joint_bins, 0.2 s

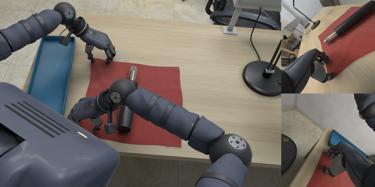R joints 76 3 -92 93 96 -54 -34, 346 178 18, -2 3 -100, -45 89 3, 40, tips 15 20 124, 21 74 125, 4 74 125, -12 75 122, -28 77 110. L joints 63 53 -63 71 105 -65 -56, 607 315 18, 1 -3 -100, -45 89 -3, 40, tips 15 -19 125, 21 -74 126, 4 -74 125, -13 -75 122, -27 -77 109. Torso joints 570. Camera 30 -152 821, 53 26 -81, 52 -85 7

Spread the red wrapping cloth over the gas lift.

128 128 128 128 128 128 128 106 128 128 128 128 128 128 128 128 128 128 128 128 128 128 128 127 128 128 128 128 129 128 105 128 128 128 128 128 128 128 128 128 128 128 128 128 128 128 128
